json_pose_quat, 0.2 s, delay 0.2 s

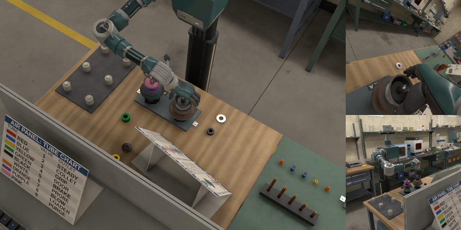R 368 163 1002, 1 0 -100, -50 87 0, 96, tips 15 -11 123, 21 104 125, 4 105 125, -12 105 122, -28 102 103. Base. Camera 1266 632 2506, -45 -26 -85, -55 83 4
{"arm": {"position": [0.368, 0.163, 1.002], "rotation": [0.004, -0.259, 0.966, 0.000], "gripper": 0.096, "thumb": [0.015, -0.011, 0.123], "index": [0.021, 0.104, 0.125], "middle": [0.004, 0.105, 0.125], "ring": [-0.012, 0.105, 0.122], "little": [-0.028, 0.102, 0.103]}, "base": [0.000, 0.000, 0.000]}

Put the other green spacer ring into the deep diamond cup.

{"arm": {"position": [0.368, 0.164, 1.013], "thumb": [0.015, -0.012, 0.123], "ring": [-0.012, 0.104, 0.122], "little": [-0.028, 0.104, 0.103]}}
